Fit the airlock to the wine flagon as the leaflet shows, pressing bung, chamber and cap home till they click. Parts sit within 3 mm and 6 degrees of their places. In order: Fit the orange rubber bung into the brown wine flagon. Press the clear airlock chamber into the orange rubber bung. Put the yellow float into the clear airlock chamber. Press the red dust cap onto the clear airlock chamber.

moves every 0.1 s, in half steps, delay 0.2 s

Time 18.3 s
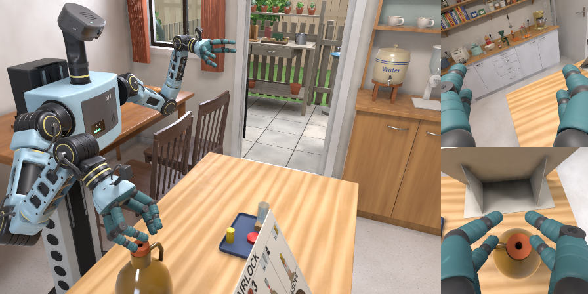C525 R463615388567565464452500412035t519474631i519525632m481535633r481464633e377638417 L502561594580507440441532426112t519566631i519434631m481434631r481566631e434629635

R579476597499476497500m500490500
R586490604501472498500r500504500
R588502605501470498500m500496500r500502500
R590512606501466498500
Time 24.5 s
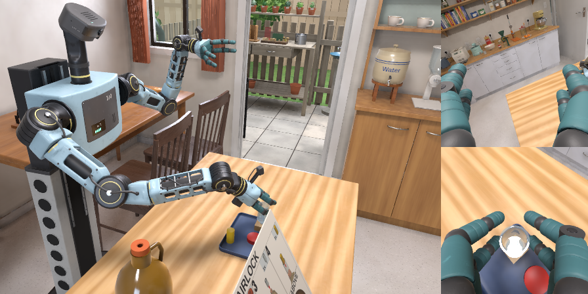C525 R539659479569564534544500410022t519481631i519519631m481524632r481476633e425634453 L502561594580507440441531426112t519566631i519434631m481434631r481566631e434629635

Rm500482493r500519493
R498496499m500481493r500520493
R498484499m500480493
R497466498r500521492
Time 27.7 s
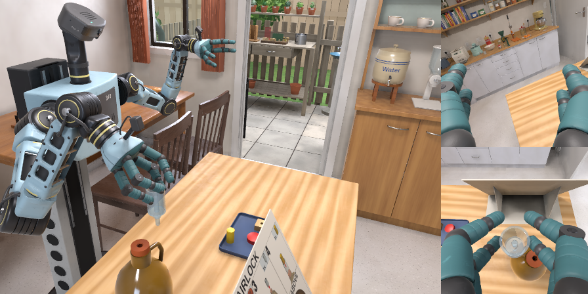C525 R467593394572563472464501407023t519481631i519519631m481523632r481476632e387623410 L502561594580507440441532426112t519566631i519434631m481434631r481566631e434629635

R483518485m500461480r500539480
R492510495m500460480
hold
Rr500540479
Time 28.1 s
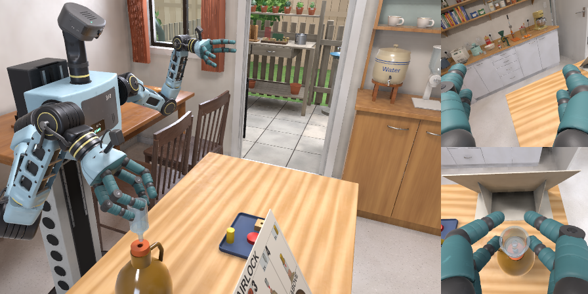C525 R461596386571563469460500408023t519481631i519519631m481523632r481477632e382626411 L502561594580507440441532426112t519566631i519434631m481434631r481566631e434629635

Rm500460479
hold
R497500501
R497504501
R497510501
R497512501
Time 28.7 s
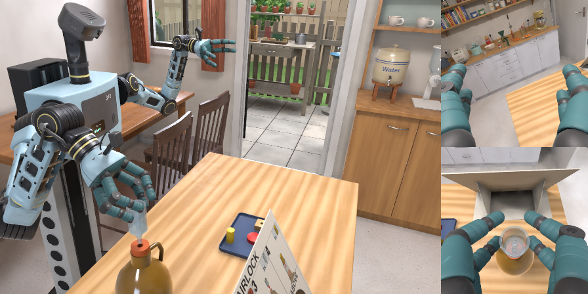C525 R461597386571563469460500408023t519481631i519519631m481523632r481477632e381627411 L502561594580507440441532426112t519566631i519434631m481434631r481566631e434629635

R497514501
R497514501
R499512502
R499512502
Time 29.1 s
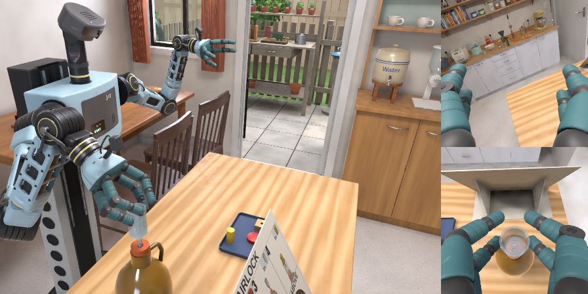C525 R460600386571563469460500408023t519481631i519519631m481523632r481477632e381629412 L502561594580507440441532426112t519566631i519434631m481434631r481566631e434629635

R499512502
R497514501
R497512501
R497512501
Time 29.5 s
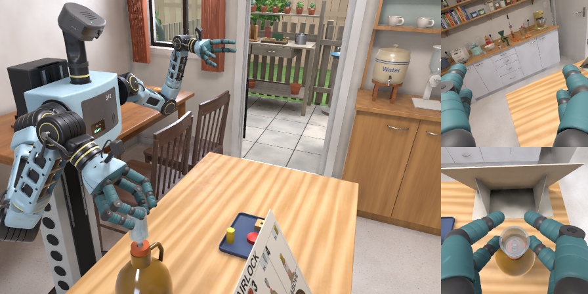C525 R461602386571563469460500408023t519481631i519519631m481523632r481477632e380630413 L502561594580507440441532426112t519566631i519434631m481434631r481566631e434629635

R499512502
R499512502
R497512501
R497514501
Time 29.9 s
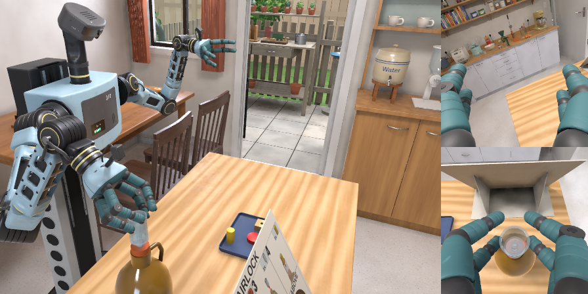C525 R461604386571563469460500408023t519481631i519519631m481523632r481477632e379632414 L502561594580507440441532426112t519566631i519434631m481434631r481566631e434629635

R498516499
R498500499500500500500
hold
R498500499502500501500
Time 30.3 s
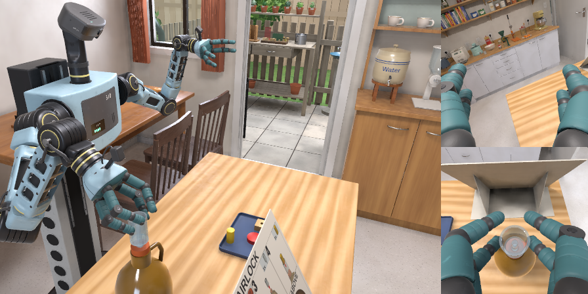C525 R460605386571563468460500409023t519481631i519519631m481523632r481477632e379633414 L502561595580507440441531426112t519566631i519434631m481434631r481566631e434629635

R498500499
hold
hold
Rt500494501i500506500m500465482r500536482
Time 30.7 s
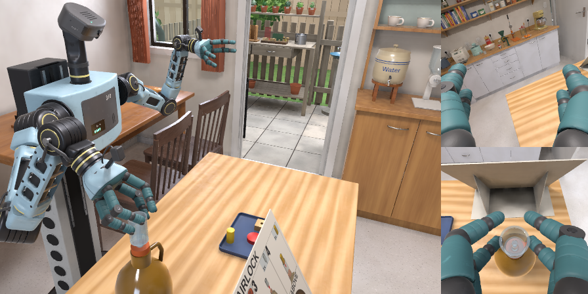C525 R461604386571563469460500409023t519481631i519519631m481523632r481477632e379632414 L502561594580507440441532426112t519566631i519434631m481434631r481566631e434629635

Rt500482501i500518500m500476488r500524488
Rt500471500i500529500m500489495r500511495
Rt500475500i500526500m500495497r500506497
Rt500485499m500500498r500501498
Rm500504500r500497500
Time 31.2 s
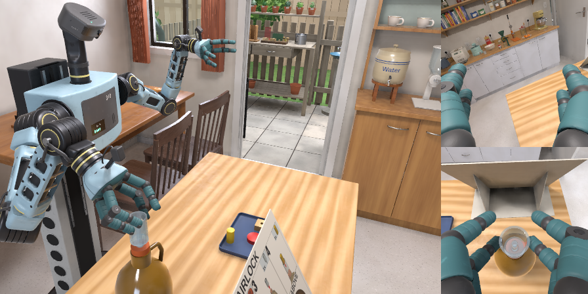C525 R461604386571563469460500409052t519465632i519533632m481524631r481476631e379632414 L502561594580507440441532426112t519566631i519434631m481434631r481566631e434629635

Rm500509500r500492500
Rm500513501r500488501
Rm500519501r500482501
Rm500518501r500482501
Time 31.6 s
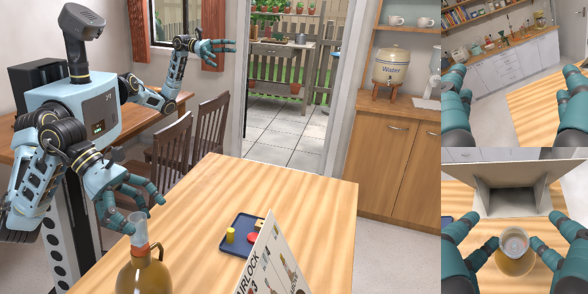C525 R461604386571563469460500409083t519450631i519550631m481527630r481472630e379632414 L502561594580507440441532426112t519566631i519434631m481434631r481566631e434629635

Rm500514500r500486500
hold
hold
hold
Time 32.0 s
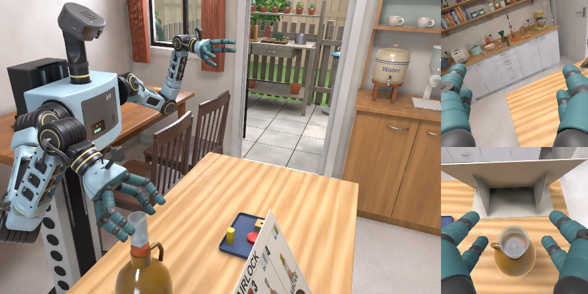C525 R461604386571563469460500409084t519450631i519550631m481547631r481454632e379632414 L502561594580507440441532426112t519566631i519434631m481434631r481566631e434629635

R497482501
R500462504r500499500
R510444518500498500500
R523438538500494500500t500506500i500495500m500494500r500506500e524442473
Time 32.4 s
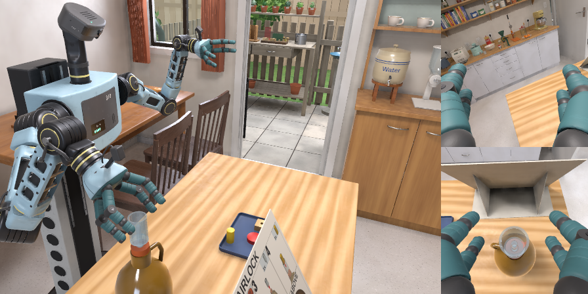C525 R461603386571563469460500409084t519450631i519550631m481550631r481451631e379632414 L502561594580507440441532426112t519566631i519434631m481434631r481566631e434629635

R542452564500490500500t500512500i500489500m500488500r500511500e530446479
R558474588500484500500t500512500m500488500r500511500
R567504601500480500500t500512500i500489500m500488500r500511500
R571526606500476500500t500512500i500489500m500488500r500511500
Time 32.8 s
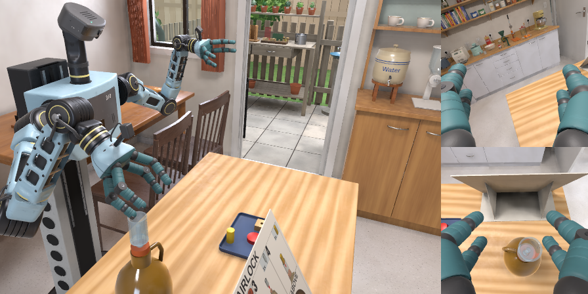C525 R466594393571564471463500407070t519458631i519544632m481543631r481456631e383624410 L502561594580507440441532426112t519566631i519434631m481434631r481566631e434629635

R569546605501472498500t500505500i500489500m500489500r500511500
R567556601501470498500t500505500i500495500m500495500r500505500
R563568599501470498500t500503500i500495500m500496500r500505500
R561572595502468501500t500506499i500493499m500493499r500507499
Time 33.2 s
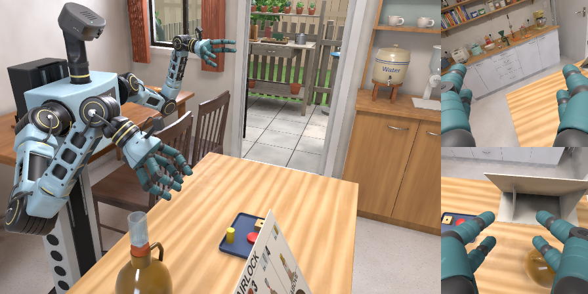C525 R477599411574564480475499403047t519469631i519532632m481531631r481468631e390623411 L502561594580507440441532426112t519566631i519434631m481434631r481566631e434629635

R560578592502468501500t500502500i500497500m500498500r500503500
R558582588500468500500
R556586587501468498500r500499500
R555588586501468498500
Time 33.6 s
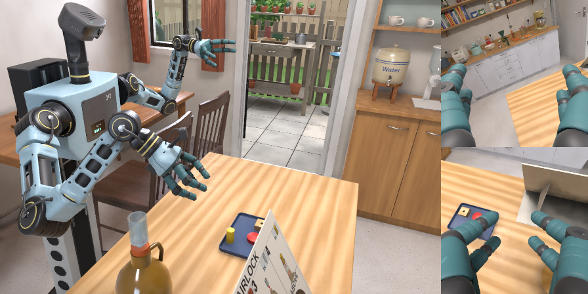C525 R490613428576565495495499400039t519473631i519528631m481527631r481473631e395631418 L502561594580507440441532426112t519566631i519434631m481434631r481566631e434629635

R552592582503468499500
R552596580502468501500
R550600579500470500500e510530532
R549600576500472500500
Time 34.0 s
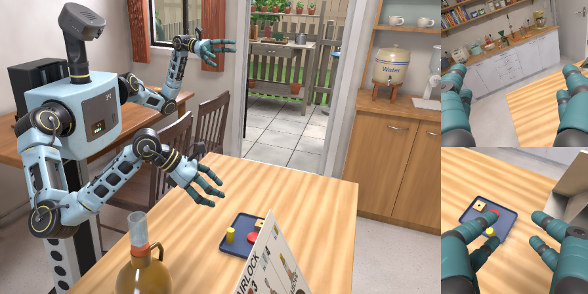C525 R499628443575565509513500401040t519472631i519528632m481528631r481472631e397637424 L502561594580507440441532426112t519566631i519434631m481434631r481566631e434629635

R544604573501474498500
R540604568501478498500
R535600557501482498500
R528592546501486498500
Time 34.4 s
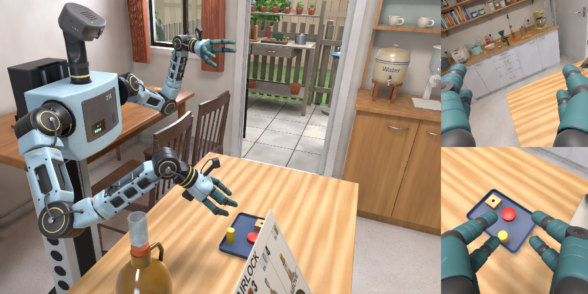C525 R507645455573566521527500404040t519472631i519528632m481528631r481472631e399642429 L502561594580507440441531426112t519566631i519434631m481434631r481566631e434629635

R518574532500490500500
R509556520500494500500
R502534508
hold
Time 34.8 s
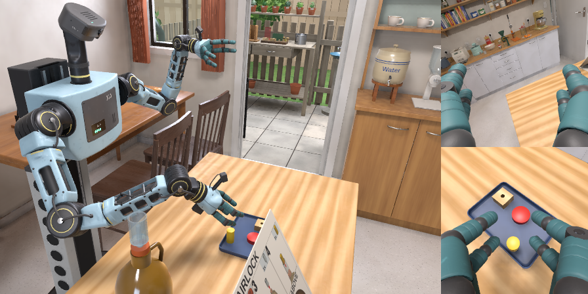C525 R511659462571566525534500406040t519472631i519528632m481528631r481472631e400645434 L502561594580507440441531426112t519566631i519434631m481434631r481566631e434629635

hold
hold
hold
R500510500
R504522500
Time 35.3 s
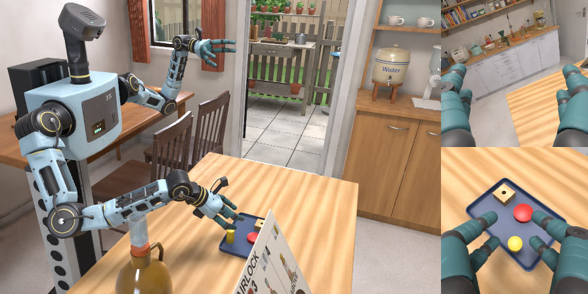C525 R511661462571565526534500406040t519472631i519528632m481528631r481472631e400646435 L502561594580507440441531426112t519566631i519434631m481434631r481566631e434629635

R504534500
R503540499
R498538499
R498530499
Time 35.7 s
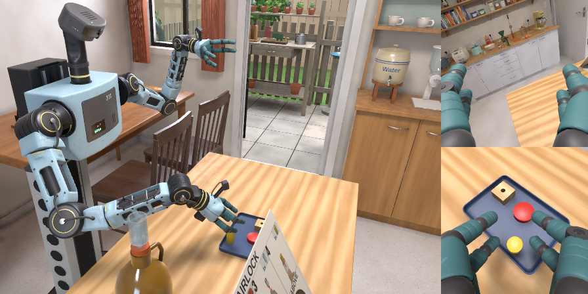C525 R512665462571566526534500406040t519472631i519528632m481528631r481472631e400646435 L502561594580507440441531426112t519566631i519434631m481434631r481566631e434629635

R498518499
hold
hold
Rt500506500i500494500m500494500r500506500
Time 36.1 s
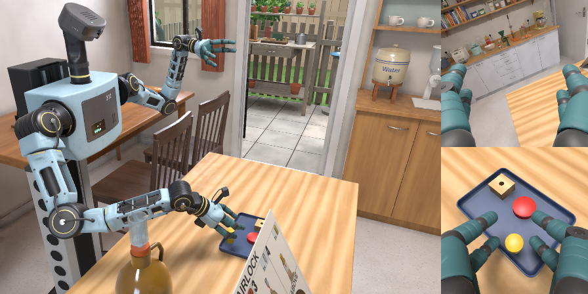C525 R513670462571565526534500406040t519472631i519528632m481528631r481472631e399647437 L502561594580507440441531426112t519566631i519434631m481434631r481566631e434629635

Rt500510500m500490500r500510500
Rt500505500i500494500m500495500r500505500
Rt500505500i500494500m500495500r500505500
Rt500501500i500498500m500499500r500501500
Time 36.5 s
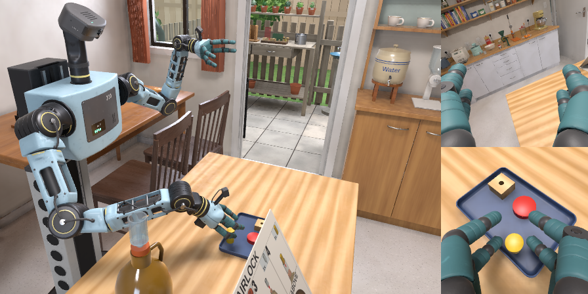C525 R513670462571565526534500406029t519479631i519524632m481522631r481478631e399648437 L502561594580507440441531426112t519566631i519434631m481434631r481566631e434629635

Rt500506498i500491497m500491497r500509497
Rt500502500i500497500m500497500r500503500
Rt500505498i500490497m500491497r500509497
Rt500509497i500486495m500484494r500516494
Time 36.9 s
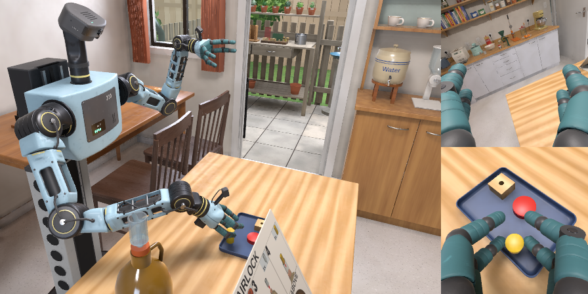C525 R513670462571565526534500406019t519483630i519518631m481519631r481481631e399648437 L502561594580507440441531426112t519566631i519434631m481434631r481566631e434629635

Rt500510496i500484493m500482493r500518493
Rt500496502i500506502m500499501r500501501
Ri500511504
hold
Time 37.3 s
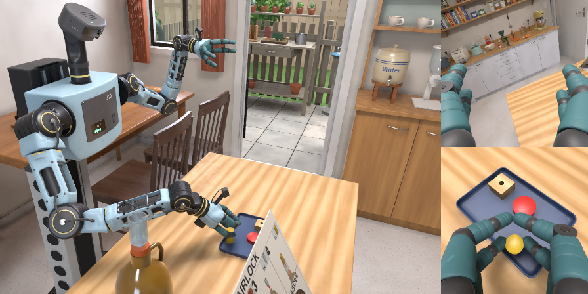C525 R513670462571565526534500406000t519491628i519505626m481517630r481482630e399648437 L502561594580507440441531426112t519566631i519434631m481434631r481566631e434629635

hold
R496496500
R496486500m500497499r500503499
R497470498
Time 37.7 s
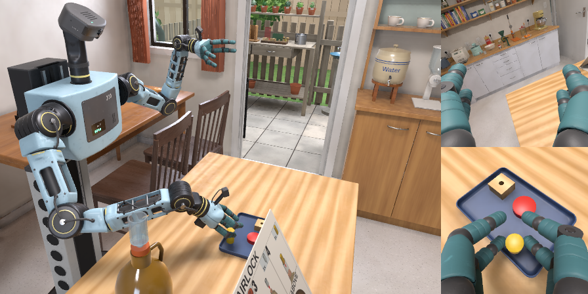C525 R512670462571565526534500406018t519483631i519517631m481519632r481481632e399648437 L502561594580507440441531426112t519566631i519434631m481434631r481566631e434629635

R498446496500502500500r500504499
R495424492500506500500m500497499
R488402485500512500500m500496499r500504499e513478480
R480386476500516500500
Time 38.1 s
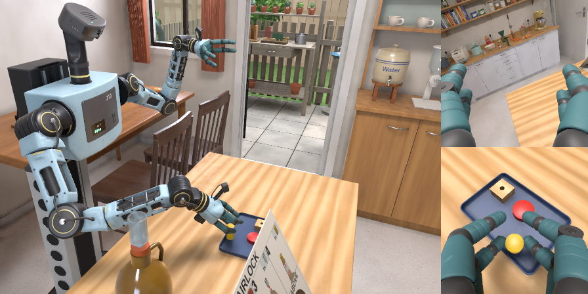C525 R512662462571565525533500406018t519483631i519517631m481519632r481481632e400646435 L502561594580507440441531426112t519566631i519434631m481434631r481566631e434629635

R473378464501520498500r500504498
R468376454500522500500m500496498r500505498
R461380442500526500500m500495498
R457384437500526500500
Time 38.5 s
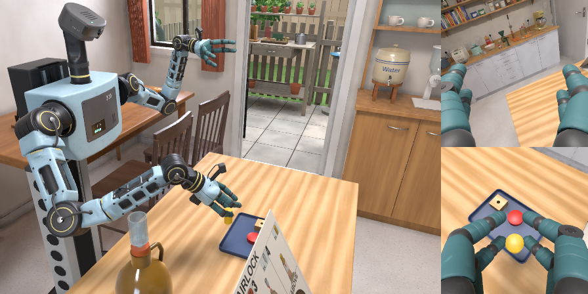C525 R509643456574565517523500403018t519483631i519517631m481519632r481482631e402642431 L502561594580507440441531426112t519566631i519434631m481434631r481566631e434629635

R451390431500528500500
R447392427500530500500
R445398423500532500500r500505499
R442402419500532500500m500494499e501456465
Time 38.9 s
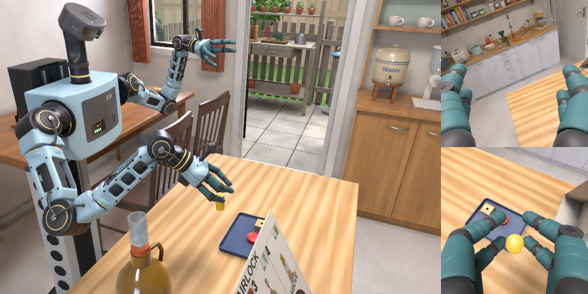C525 R502626447576565507509500400018t519483631i519517631m481518631r481482631e402638427 L502561594580507440441531426112t519566631i519434631m481434631r481566631e434629635

R440406415500532500500
R438410411500532500500m500494498r500506498
R436414410501532503500
R434418406501532503500m500494498e490452463
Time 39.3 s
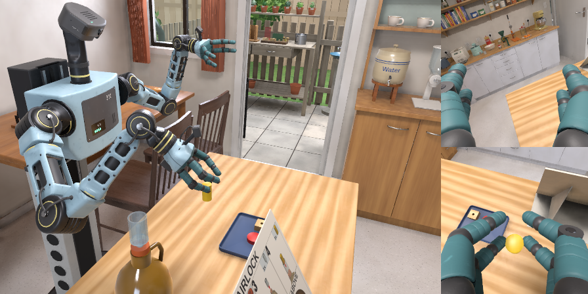C525 R492608431576565491489500401018t519483631i519517631m481518631r481482631e402630420 L502561594580507440441532426112t519566631i519434631m481434631r481566631e434629635

R432424405499532502500e470440450
R430428402500530500500r500507498e447426441
R426434399500528500500e428424441
R426440397500526500500m500493498e425432450
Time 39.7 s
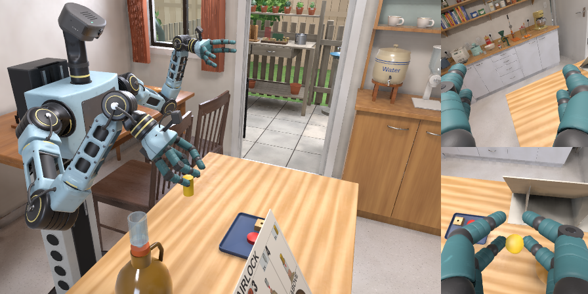C525 R482596417573565480473500404018t519483631i519517631m481518631r481482631e400623415 L502561594580507440441531426112t519566631i519434631m481434631r481566631e434629635

R426452397500524500500e432448465
R427464398500522500500e439466476
R434482409500518500500
R444498424500514500500
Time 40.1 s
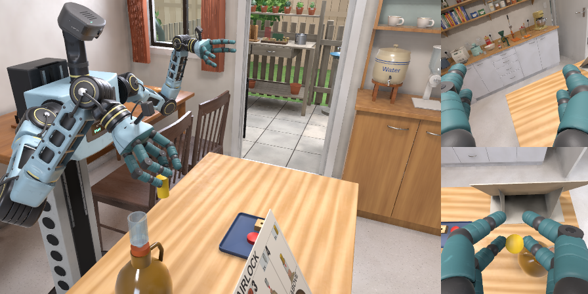C525 R469586397569565468458501409018t519483631i519517631m481518631r481482631e386611405 L502561594580507440441532426112t519566631i519434631m481434631r481566631e434629635

R459514448r500508498
R474520467499506502500
R486516484
Rm500492498
